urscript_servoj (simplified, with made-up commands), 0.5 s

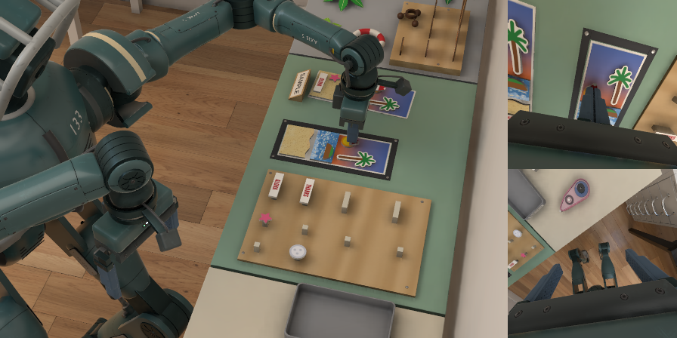R joints 138 24 -105 88 -47 98 -119, 407 -87 259, 0 0 -100, 0 -100 0, 110. L joints 77 84 -71 93 -91 97 -149, 398 508 20, -1 -1 -100, 38 -92 0, 1. Torso joints 252. Base. Camera 972 -547 1234, -41 53 -74, 80 60 -2
right: servoj([2.4021, 0.4189, -1.8392, 1.5312, -0.8275, 1.7092, -2.0821])
right: rq_move(0)
left: servoj([1.3509, 1.4633, -1.2456, 1.6216, -1.5809, 1.6879, -2.5948])
left: rq_move(253)
set_torso([0.252])
set_base([0.000, 0.000, 0.0000])

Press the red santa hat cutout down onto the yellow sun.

left: servoj([1.3402, 1.4643, -1.2504, 1.6224, -1.5824, 1.6729, -2.5952])
left: rq_move(254)
set_base([0.000, 0.000, -0.0002])
